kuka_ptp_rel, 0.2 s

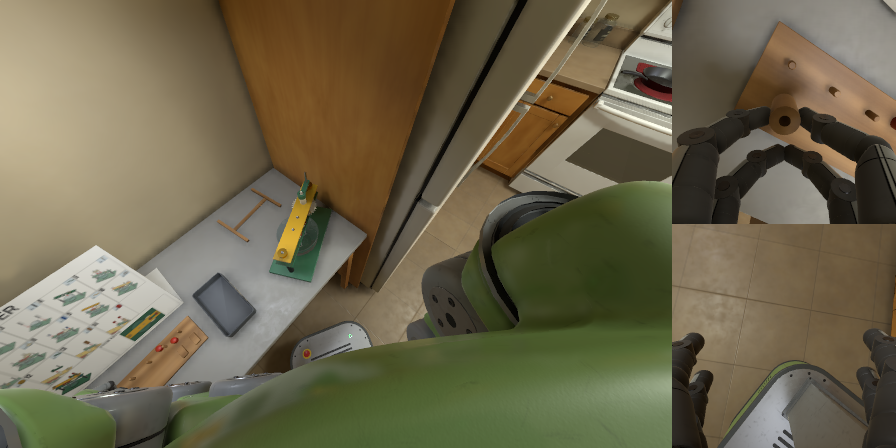R joints 0 -13 -12 19 133 26 83, -172 -260 566, -40 -25 -88, -64 76 8, 126, tips 18 -74 147, 18 74 147, -18 74 147, -18 -74 147. L joints 75 -30 76 47 143 114 -140, 174 557 911, 0 0 -100, 89 -46 0, 17, tips 18 17 146, 18 -17 146, -18 -5 146, -18 6 146. Torso joints 831. Base. Head -20 60. Camera 92 -22 1661, 47 -17 -87, -34 -94 0

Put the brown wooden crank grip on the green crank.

R: PTP_REL {A1 0.03, A2 0.01, A3 -0.06, A4 0.07, A5 -0.02, A6 0.03, A7 -0.03}
L: PTP_REL {A1 -0.08, A2 -0.45, A3 0.71, A4 0.28, A5 -0.43, A6 0.81, A7 -0.35}
L: GRIP(2.4)
